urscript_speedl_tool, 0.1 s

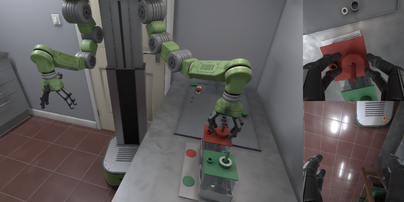R -476 482 771, 0 100 0, 100 0 -4, 126, tips 18 -74 147, 18 74 147, -18 74 147, -18 -74 147. L 287 486 567, 0 100 0, 85 0 -53, 51, tips 18 34 146, 18 -34 147, -18 -33 147, -18 33 147. Base. Camera 1454, -1 52 86, 100 1 0

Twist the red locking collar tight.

speedl(in_tool([0.000, 0.000, 0.000, 0.00, 0.00, 0.00]), a=5) # right
rq_move(0) # right
set_thumb([0.000, 0.000, 0.000]) # right
set_index([0.000, 0.000, 0.000]) # right
set_middle([0.000, 0.000, 0.000]) # right
set_ring([0.000, 0.000, 0.000]) # right
speedl(in_tool([-0.009, 0.004, -0.002, 0.00, -0.01, -2.14]), a=5) # left
rq_move(152) # left
set_thumb([0.000, 0.000, 0.000]) # left
set_index([0.000, 0.000, 0.000]) # left
set_middle([0.000, 0.000, 0.000]) # left
set_ring([0.000, 0.000, 0.000]) # left
set_base([0.000, 0.000, 0.00])
